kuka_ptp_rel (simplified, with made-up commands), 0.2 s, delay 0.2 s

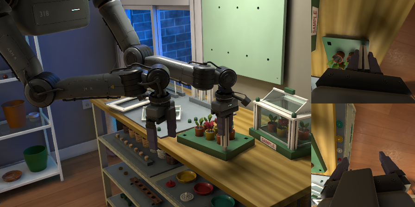R joints 16 -10 -30 79 -2 -98 34, 463 22 177, 0 0 -100, 0 -100 0, 94. L joints 26 -3 5 59 47 -83 112, 547 302 114, 0 0 -100, -31 -95 0, 27. Torso joints 654. Base. Camera 1068 -785 643, -58 75 -32, 80 59 -7

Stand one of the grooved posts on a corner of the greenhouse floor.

L: PTP_REL {A1 -0.17, A2 -0.18, A3 0.37, A4 0.10, A5 -0.22, A6 0.46, A7 -0.05}
L: GRIP(1.2)
